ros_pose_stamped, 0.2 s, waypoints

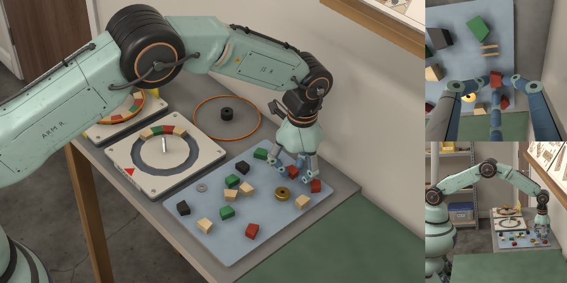R 611 -127 28, 0 0 -100, 83 -55 0, 27, tips 0 -22 146, 18 11 146, -18 11 146. Base. Camera -82 -757 1002, 43 58 -69, 80 -60 -1
pose: {position: {x: 0.6109, y: -0.1266, z: 0.0283}, orientation: {x: 0.881, y: 0.473, z: 0.000, w: 0.001}}
gripper: {position: 0.0269}
thumb: {thumb_x: 0.0000, thumb_y: -0.0219, thumb_z: 0.1463}
index: {index_x: 0.0184, index_y: 0.0106, index_z: 0.1463}
middle: {middle_x: -0.0184, middle_y: 0.0106, middle_z: 0.1460}
base: {forward: 0.0000, left: 0.0000, turn_left: 0.000}

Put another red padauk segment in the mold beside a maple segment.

pose: {position: {x: 0.6105, y: -0.1263, z: 0.0278}, orientation: {x: 0.881, y: 0.473, z: 0.000, w: 0.001}}
gripper: {position: 0.0216}
thumb: {thumb_x: 0.0000, thumb_y: -0.0209, thumb_z: 0.1463}
index: {index_x: 0.0164, index_y: 0.0096, index_z: 0.1463}
middle: {middle_x: -0.0173, middle_y: 0.0096, middle_z: 0.1460}
